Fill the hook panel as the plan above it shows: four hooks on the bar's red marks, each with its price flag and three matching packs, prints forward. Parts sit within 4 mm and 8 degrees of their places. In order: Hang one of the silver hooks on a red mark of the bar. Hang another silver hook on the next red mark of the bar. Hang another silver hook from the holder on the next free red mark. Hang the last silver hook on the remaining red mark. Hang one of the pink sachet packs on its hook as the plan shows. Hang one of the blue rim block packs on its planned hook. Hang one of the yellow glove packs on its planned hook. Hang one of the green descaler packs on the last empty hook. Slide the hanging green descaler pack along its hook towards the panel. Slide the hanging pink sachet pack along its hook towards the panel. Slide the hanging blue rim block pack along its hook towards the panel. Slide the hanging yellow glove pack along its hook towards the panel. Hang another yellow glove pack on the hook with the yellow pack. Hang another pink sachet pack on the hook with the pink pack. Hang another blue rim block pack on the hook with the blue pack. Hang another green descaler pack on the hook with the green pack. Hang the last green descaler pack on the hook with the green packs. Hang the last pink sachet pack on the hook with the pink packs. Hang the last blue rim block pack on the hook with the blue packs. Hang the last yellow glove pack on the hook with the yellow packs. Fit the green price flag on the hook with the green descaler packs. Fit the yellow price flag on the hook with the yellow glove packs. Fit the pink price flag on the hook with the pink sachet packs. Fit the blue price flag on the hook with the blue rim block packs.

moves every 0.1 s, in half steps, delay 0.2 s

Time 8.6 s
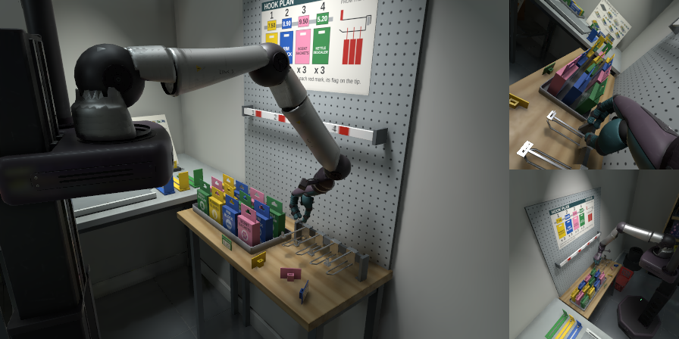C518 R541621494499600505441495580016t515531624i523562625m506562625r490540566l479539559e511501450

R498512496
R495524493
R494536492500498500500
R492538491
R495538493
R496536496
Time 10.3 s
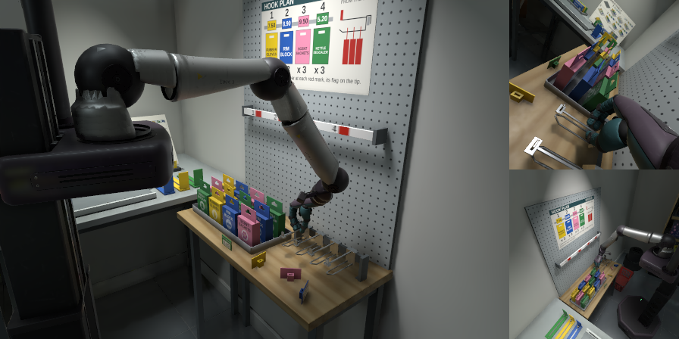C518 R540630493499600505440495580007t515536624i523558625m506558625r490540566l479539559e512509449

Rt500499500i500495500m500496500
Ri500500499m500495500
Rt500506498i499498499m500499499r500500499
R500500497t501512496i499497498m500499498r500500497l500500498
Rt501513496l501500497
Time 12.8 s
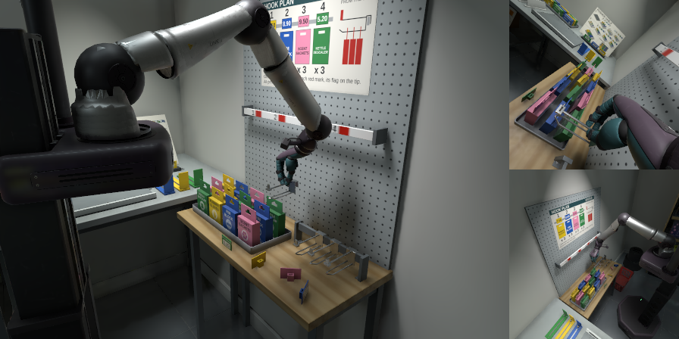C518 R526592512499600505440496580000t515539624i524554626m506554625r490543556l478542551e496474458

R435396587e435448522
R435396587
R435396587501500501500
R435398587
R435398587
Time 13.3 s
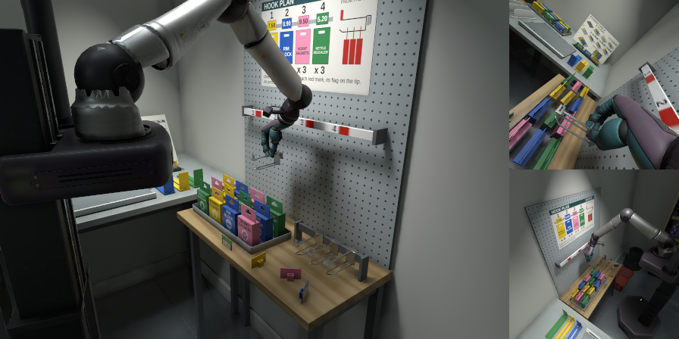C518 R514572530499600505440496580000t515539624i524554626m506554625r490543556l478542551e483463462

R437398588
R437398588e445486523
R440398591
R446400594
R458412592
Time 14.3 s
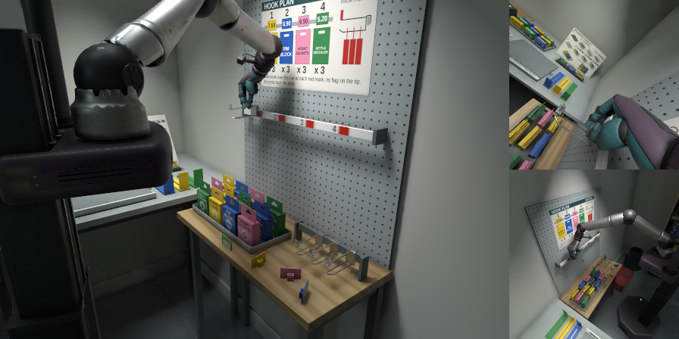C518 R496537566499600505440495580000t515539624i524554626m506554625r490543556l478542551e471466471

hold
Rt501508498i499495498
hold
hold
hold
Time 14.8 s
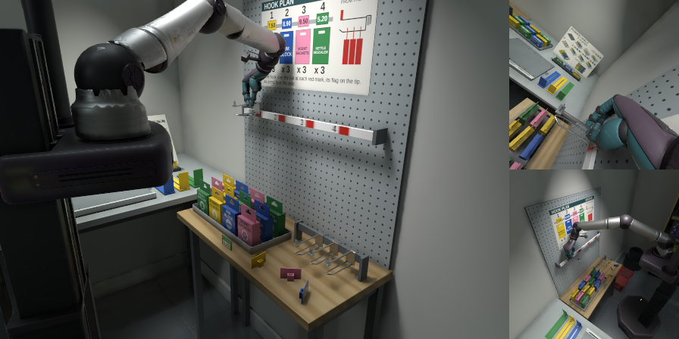C518 R499537570499600505440495580000t515539624i524554626m506554625r490543556l478542551e473470473

R504498498499504501500
R507502501497506503500
R508508500
R506516500
R501522499
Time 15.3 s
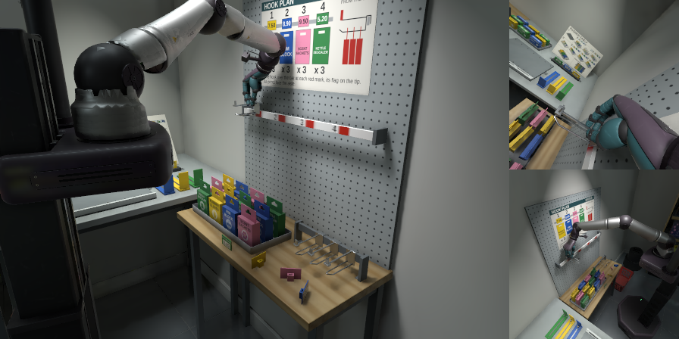C518 R500537570498600505441495581000t515539625i524553625m506554625r490543556l478542551e474472474

R498526496
R498526496
R498526496
R498518496
hold
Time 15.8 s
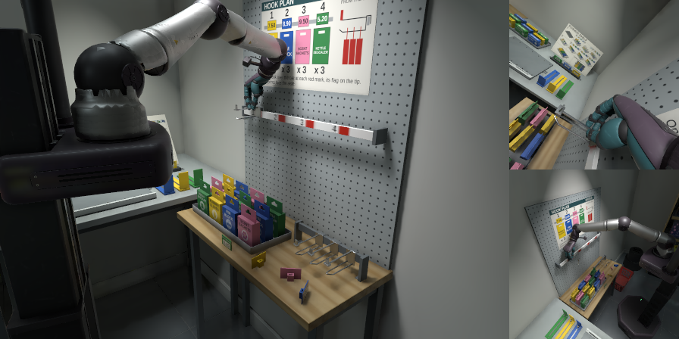C518 R500542570497600504442495581000t515539625i524553625m506554625r490543556l478542551e474474474

hold
hold
hold
hold
Rt500504499i499498499m500498499
Rt499500500i500499500m500500501
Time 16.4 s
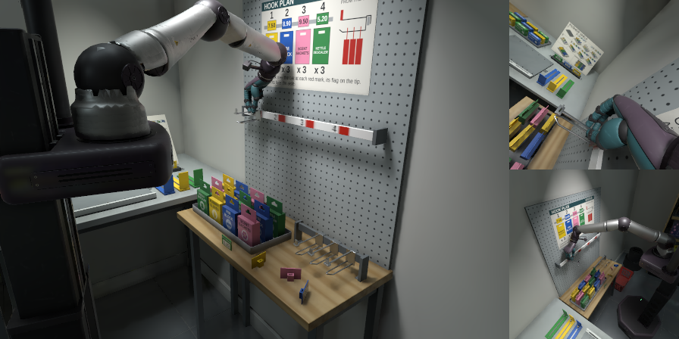C518 R500544570497600504442495581000t515539625i524554625m506554625r490543556l478542551e474475474

Rt500498500i500502500m500502500
Rt500496500i500504500m500504500
Rt500493499i500508499m500508499r500499502l500499501
Ri500507500m500506500r500497503l501497503
Rr500498506l500498504
Rt500499500r500499504l501498506
R497488495r500500503
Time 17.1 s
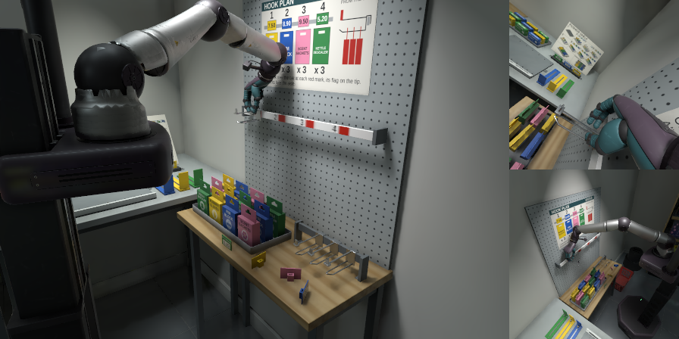C518 R500544570497600504442495581015t515532624i524561625m506562625r490541558l478540553e475475474

R495470493r500500502l501500504
R499458480r500500502l500500502
R505460461r500500502l500500502e489454482
R516480434r500500502e493440472
R526510408r500500502e499436465
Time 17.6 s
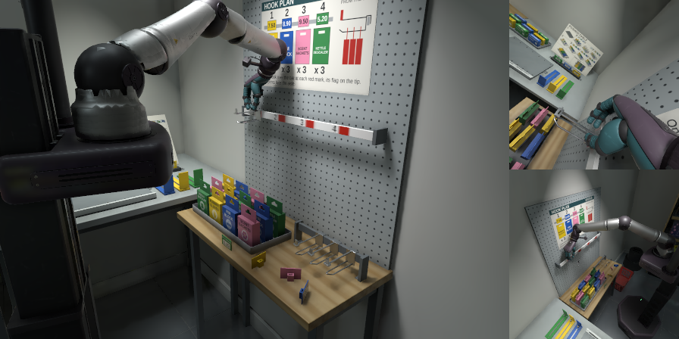C518 R500539568498600504442495581016t515531624i524562625m506562625r490541563l478539559e474470473

R535538392r500500502e510444458
R539560385e520456459
R543574383e529472464
R545582384500498500500e535486470
R546586388e541498472
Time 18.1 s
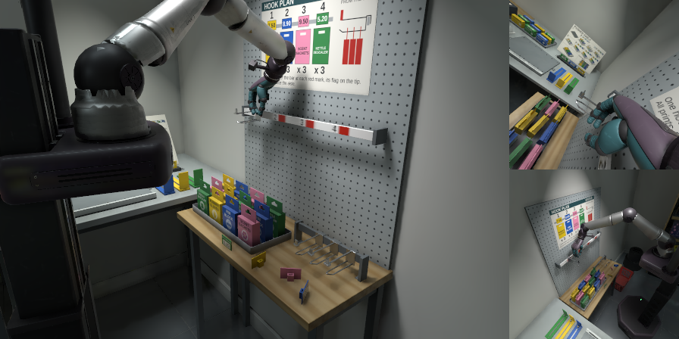C518 R507546549498600505442495581016t515531624i524562625m506562625r490540566l478539560e476459465

R549588391e547510475
R549590394e553520477
R552594397e554528479
R554594398501500499500e558536480
R555596399e561544480
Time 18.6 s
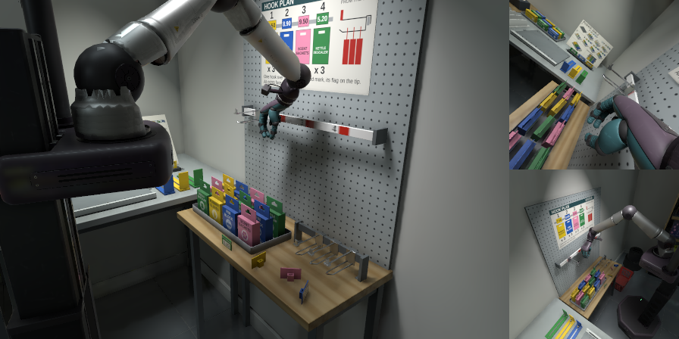C518 R516562530497600505441495581016t515531624i524562625m506562625r490540566l479539560e483460461

R557596401e563550478
R558596402
R557596403500498500500
R558596405
R558598405
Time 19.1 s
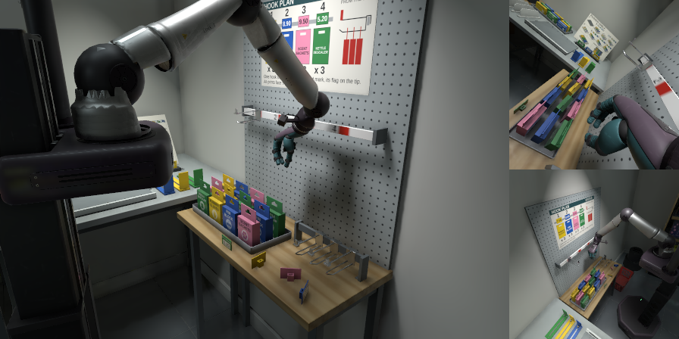C518 R529584509498600505441495581016t515531624i524562625m506562625r490540566l479539560e497470455

R558600405e558578468
R557602406e556586467
R556604408e550590465
R552604415501500499500e548598465
R547604427
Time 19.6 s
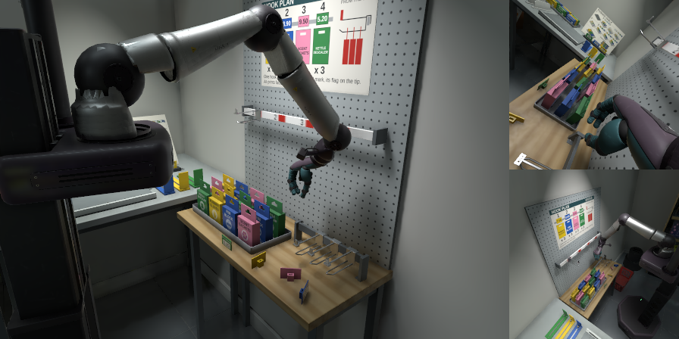C518 R541604492498600505441495580016t515531624i524562625m506562625r490540566l479539560e509486449

R538596443
R528582463
R517560478
R508534491
R503516494
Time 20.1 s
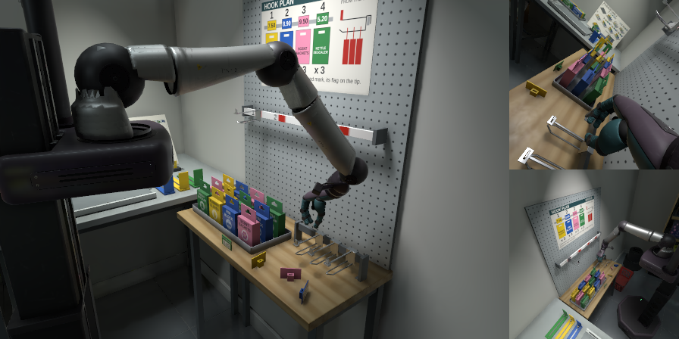C518 R548621481498600506441494580016t515531624i524562625m506562625r490540566l479539560e515501444

R500504497
hold
hold
R499512499500498500500
R499524499500498497500
R499536499
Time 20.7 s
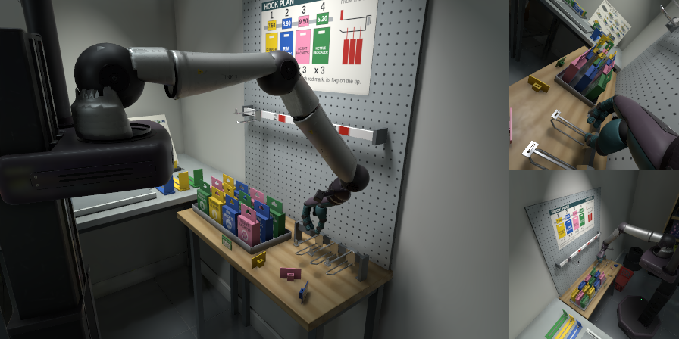C518 R549624481498600506441494580016t515531624i524562625m506562625r490540566l479539560e516506442

R499534499
R499524499500500500500
hold
hold
R499500499
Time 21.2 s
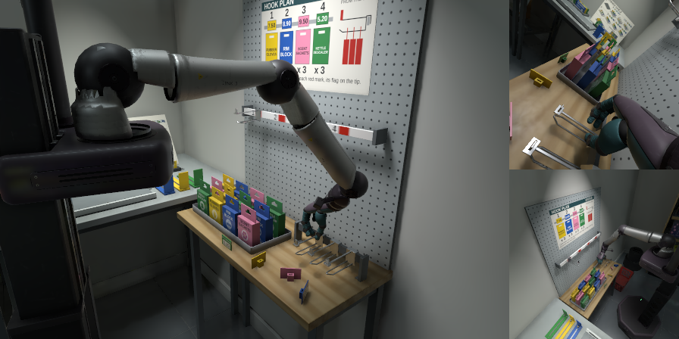C518 R549630481499600505440495580016t515531624i524562625m506562625r490540566l479539560e516512442

hold
hold
Rt500505500i500495500m500495500
hold
Ri500495500
Rt500504500i500495500m500495500
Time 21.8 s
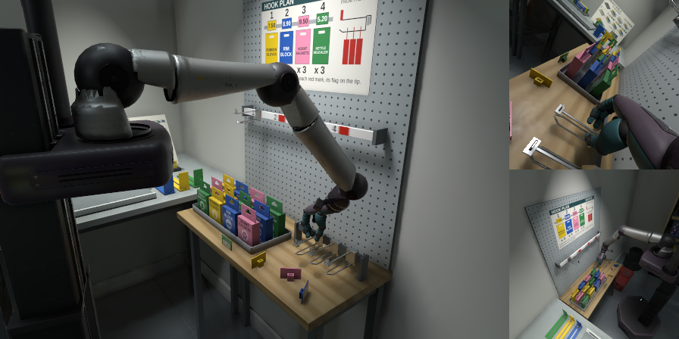C518 R549630481499600505440495580009t515534624i524559625m506559625r490540566l479539560e516512442

Rt500504500i500495500m500495500
Rt500501500i500494500m500495500
Rt500501500i499499500m500500499
Rt500506498i499498499m500499499r500500499l500500499
Rt501510497i498497498m500498498r500500497l501500497
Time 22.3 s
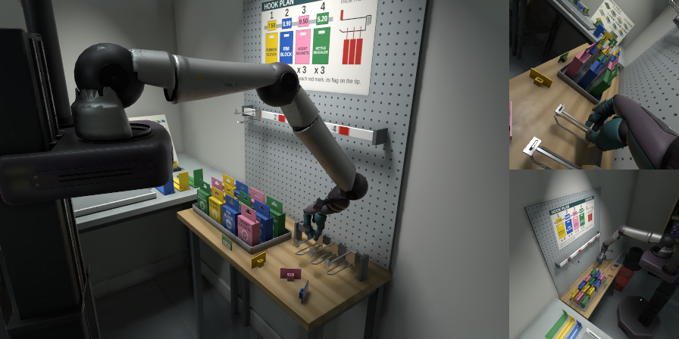C518 R549630481499600505440495580002t515536625i525553626m506553626r490540566l479539560e516512442

hold
Ri499496498m500496498r500500497
Rr500500497l501501497
hold
R500494497r500500497
R500482497r500500497l500500498
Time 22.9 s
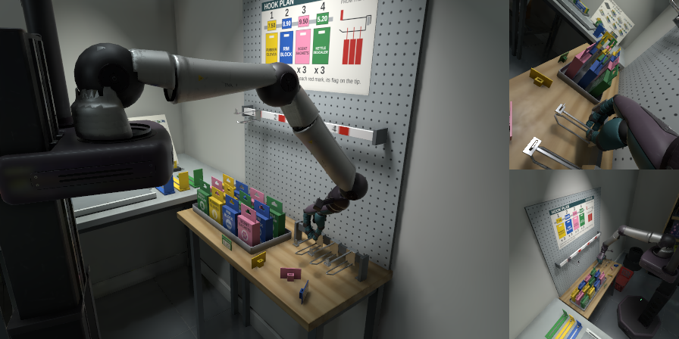C518 R549630481499600505440495580000t515538624i523553625m506554625r490540562l479539556e516512442

R500466497
R499452499r500501497l500500498
R497442500
R495440503e492446512
R492442506t500508497r499501499l500501499
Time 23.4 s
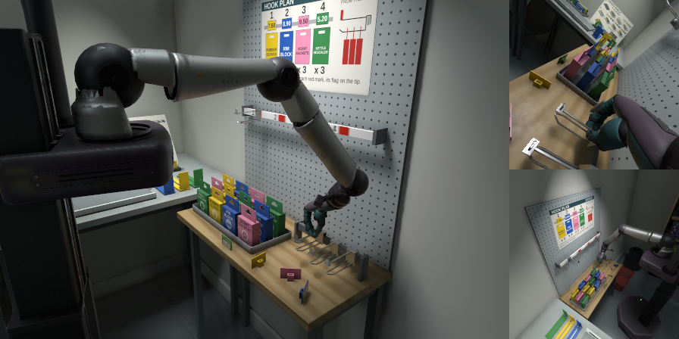C518 R549627481499600505440495580000t515538624i524553625m507554625r490540558l479540553e516508442

R487442512
R481436521
R476424532i499497499r500502499l500501499
R467410546
R461396556e459412531
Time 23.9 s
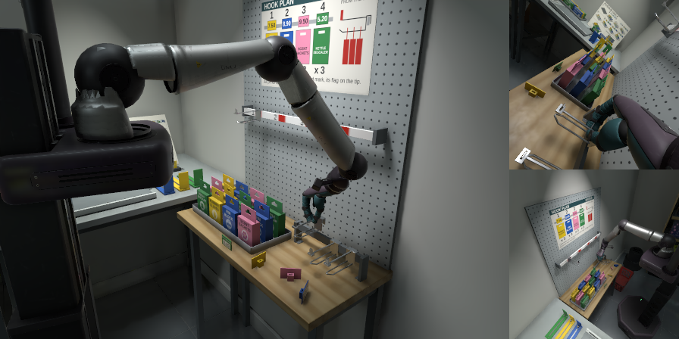C518 R548615483499600505440495580000t515538624i524553625m507554625r490542557l479541551e514497444

R454388563e451410534
R450384568e444408533
R447384571e442414529
R447384571e440418525
R446386572
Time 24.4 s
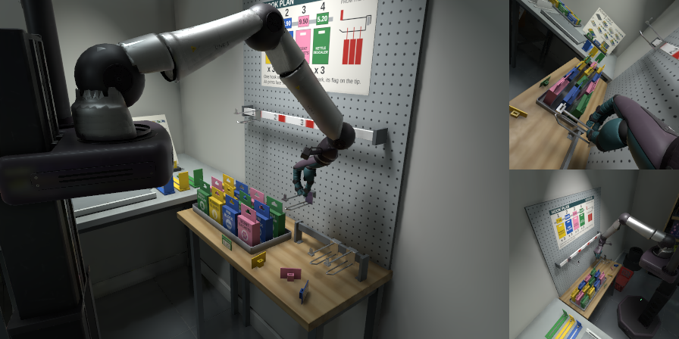C518 R540596494499600505440495580000t515538624i523554625m507554625r490543556l478542551e506480450

R446386572
R447386574
R447386574
R447384574e440446513
R447384574e440450513
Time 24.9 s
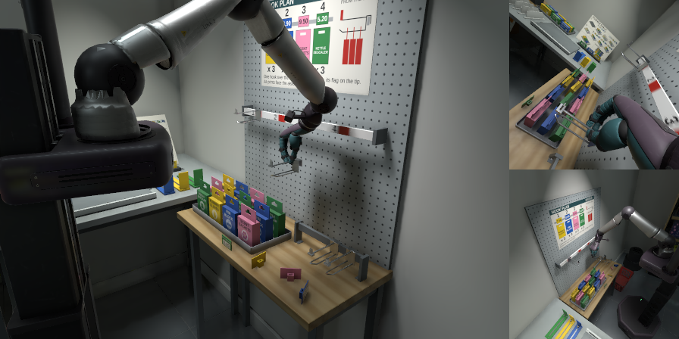C518 R530574509499600505440495580000t515538624i523554625m507554625r490543556l478542551e494464453

R447384574e441456512
R450386576t501507498i500496499m499495498e447464511
R455390578e454476512
R467400578e466490517
R484416577
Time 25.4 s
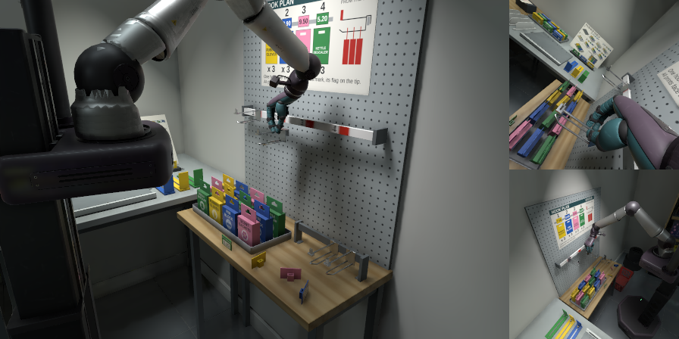C518 R519549526499600505440495580000t515538624i524554625m506553625r490543556l478542551e480452456

R504442568501500501500
R521470554
R525488535
R518496519
R507498507500500500500
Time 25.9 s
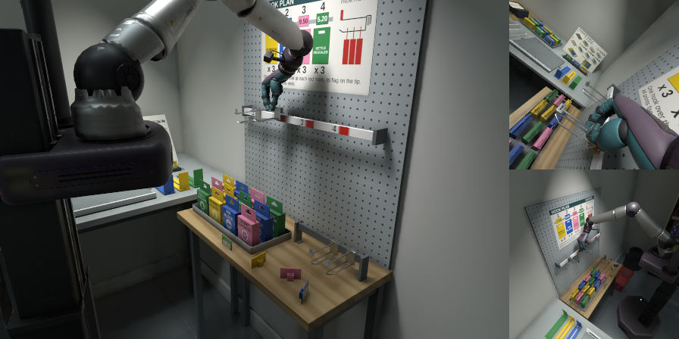C518 R517537539498600505440495580000t515538624i524553625m506553625r490543556l478542551e479454459

hold
hold
hold
hold
R504500498500496500500
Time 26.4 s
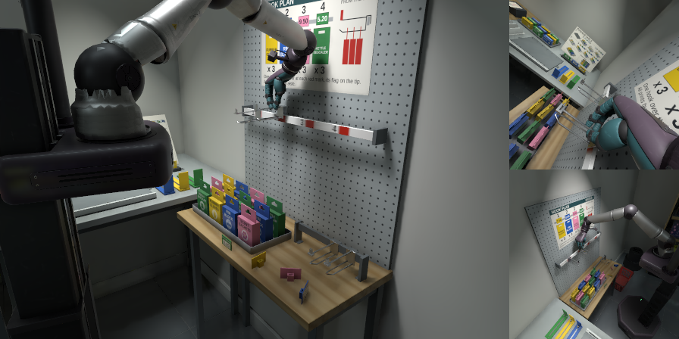C518 R520537542498600505440495580000t515538624i524553625m506553625r490543556l478542551e481458461

R508502500500494500500
R508510500500494500500
R506516500
R501522499
R500526497
R498526496
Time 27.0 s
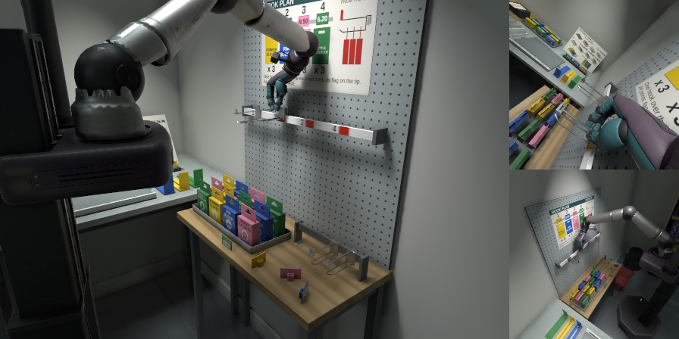C518 R521539542498600505438495578000t515538624i524553625m506553625r490543556l478542551e483461462

R498526496
R498518496
hold
hold
hold
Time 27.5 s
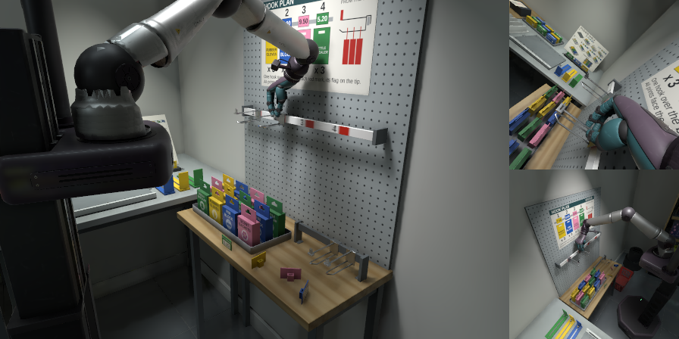C518 R521544542498600505438495578000t515538624i524553625m506553625r490543556l478542551e484463462

Rt500506498i499498499m500497498
Rt500502500i500499500m500499500
Rt500499500i500501500m500501500
Rt500497500i500503500m500503500
Rt500495500i500505500m500505500
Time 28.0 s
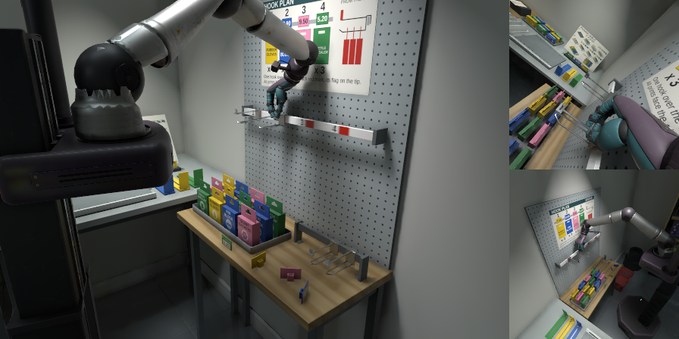C518 R521544542498600505438495578002t515537625i524554626m506553625r490543556l478542551e484463462

Rt500493500i500508500m500508500r500498504l500499504
Rt500496500r500499503l500499503
Rt500499500r500498507l501498506
R498496496r500499504l500499503
R497480495r500500504
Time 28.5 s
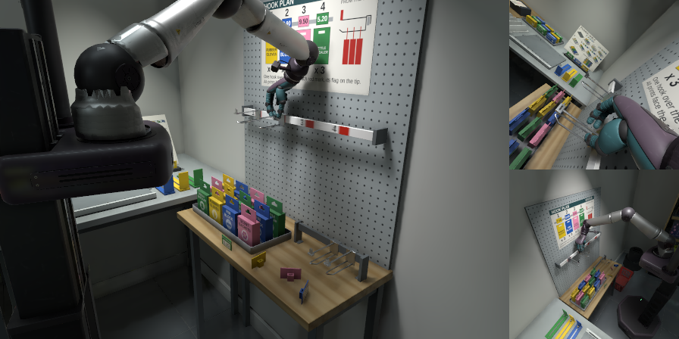C518 R521544542498600505438495578016t515531624i524562625m506561625r490542559l478541554e484463462

R497464489r500500502l500500502
R498456472r500500502
R507464450r500500502e492466479
R518492423r500500502l501500502
R527524404r500499501
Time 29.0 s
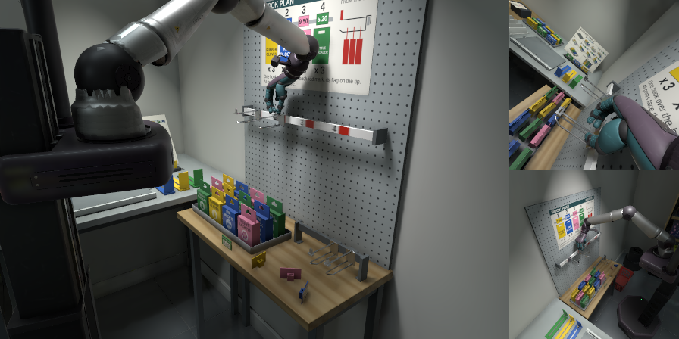C518 R521539539498600505438495578016t515532624i524562626m506562625r490541564l478540558e483459460

R534556393r500499501
R536576390
R537590393500502500500e536510478
R537596396
R538602400
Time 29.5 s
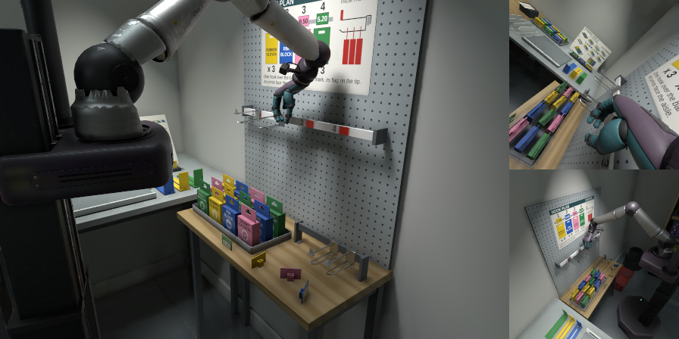C518 R528549520498600505438495578016t515532624i524562626m506562625r490540566l479540559e487455453

R541604403
R543604407
R545606408
R546606410499502499500e557564484
R547608411e559572483
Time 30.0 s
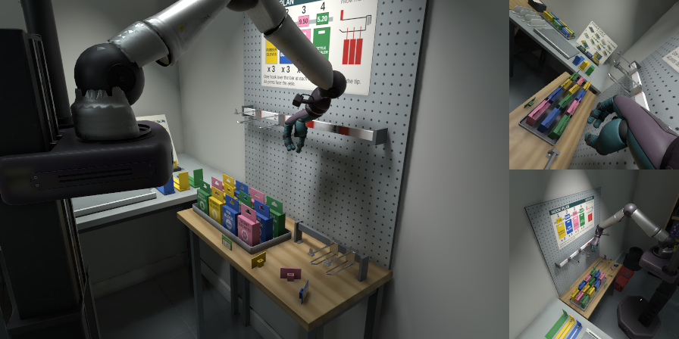C518 R537569502498600505438495579016t515532624i524562626m506562625r490540566l479540559e497463449

R547608411e558576480
R548608414e559582473
R548608414e558588468
R548610417501502499500e555594466
R546612418e553604464
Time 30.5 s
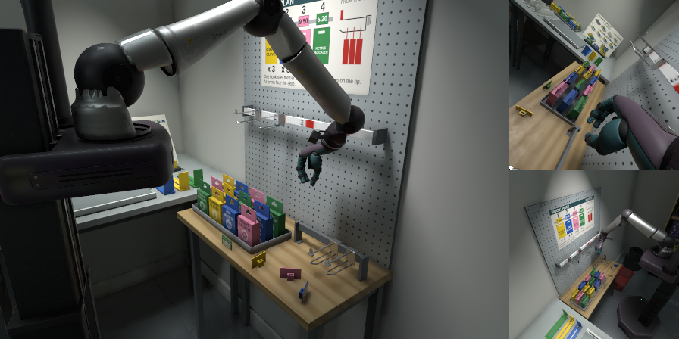C518 R546589487498600504439496579016t515532624i524562626m506562625r490540566l479540559e506474446

R545614422e549612463
R542614433
R537610444
R526596462
R519576476
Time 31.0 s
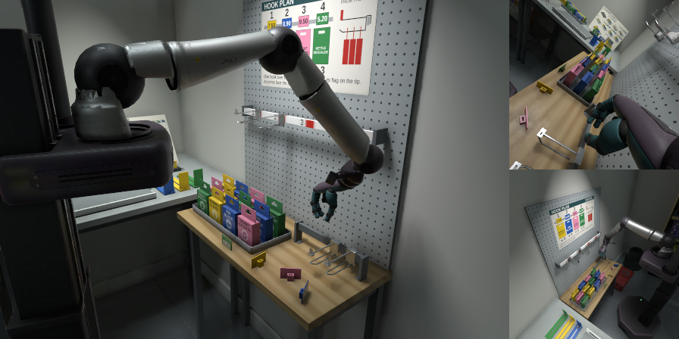C518 R555611472498600505440495580016t515532624i524562626m506562625r490540566l479540559e517494439

R509548490
hold
R500508497
hold
hold
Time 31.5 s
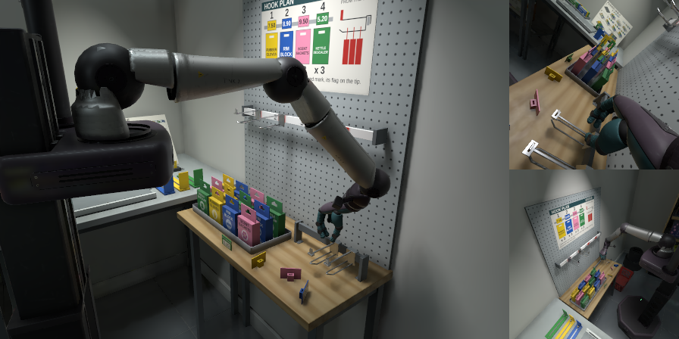C518 R558624468499600505440496580016t515532624i524562626m506562625r490540566l479540559e519509435

R499514499500502500500
R497526500
R496536499
R497536497
R499526499
hold
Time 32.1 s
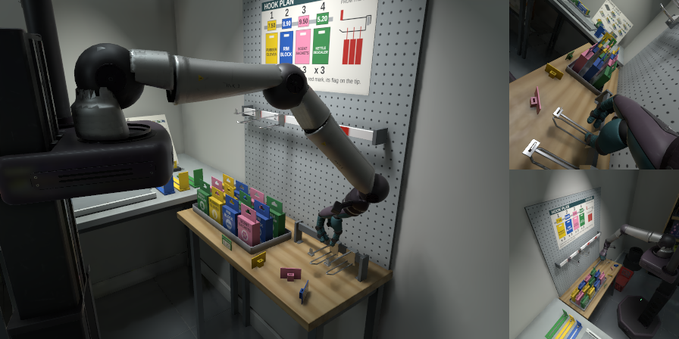C518 R558629468499600505440496580016t515532624i524562626m506562625r490540566l479540559e519514434

R499504499
hold
hold
Rt500505500i500494500m500496501
hold
Rt500505500i500494500m500496500
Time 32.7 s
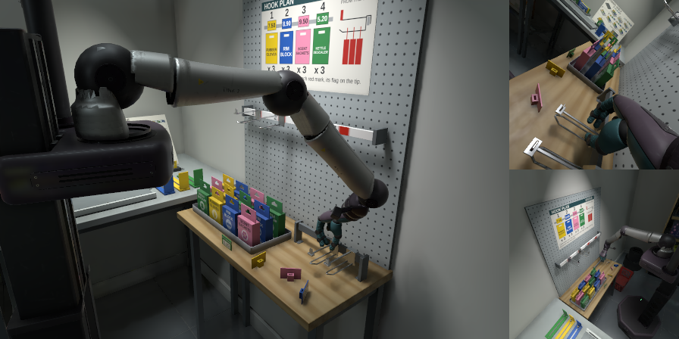C518 R558631468499600505440496580016t515532624i524562626m506562625r490540566l479540559e519516434

Rt500505500i499494500m500494500
Rt500505500i500494500m500494500
Rt500500499i500494500
Rt500503499i500498499m500499499
Rt500508497i498496498m500498498r500500499l500500499
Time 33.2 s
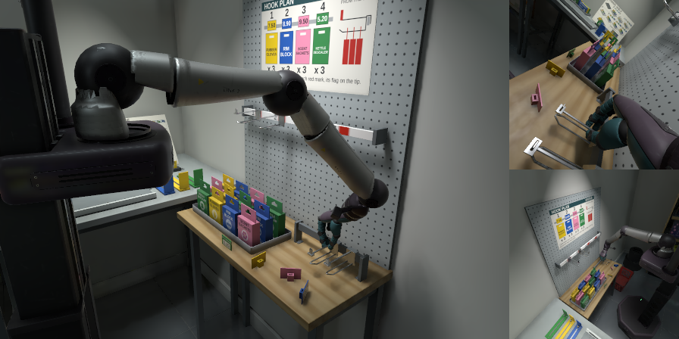C518 R558630468499600505440496580002t515537625i525553626m506554626r490540566l479540559e519516434

Rt501512497i498496498m500498498r500500497l500500497
R499496499t501511497
R499490499i499495498m500497499r500500497
R499474499t501508497r500500497l501501498
R499458499m500496498l501501498
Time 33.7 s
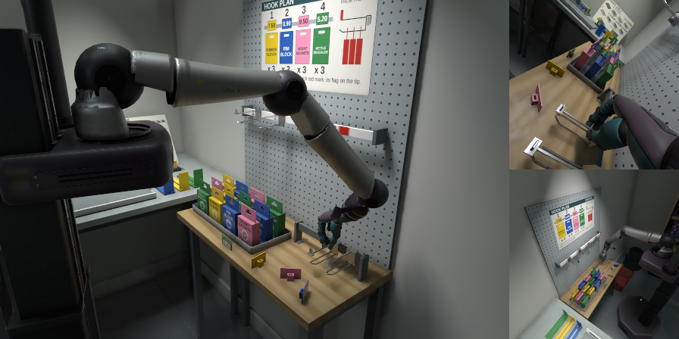C518 R558630468499600505440496580000t515539624i524554626m506554625r490540563l479540557e519516434

R497446500r500500497l501501498e496448513
R496440502r500500497l500500498
R495440503
R493440507t501509497r500501497l500500498
R489436512
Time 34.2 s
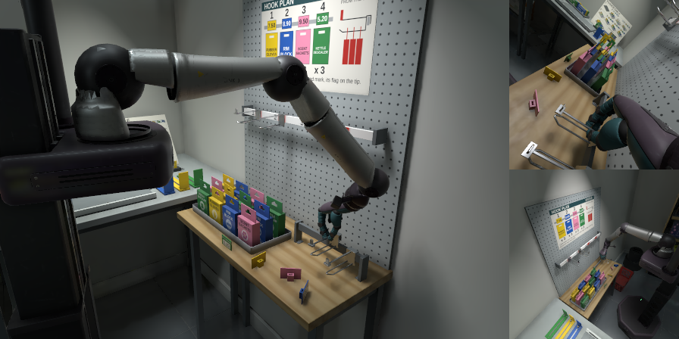C518 R558621469499600505440496580000t515538624i524553626m507554625r490540559l479540554e519506436

R483428519
R476412530r499501499l500501499
R470396540e470406527
R466382547e462398530
R462374552r500501499e452394532
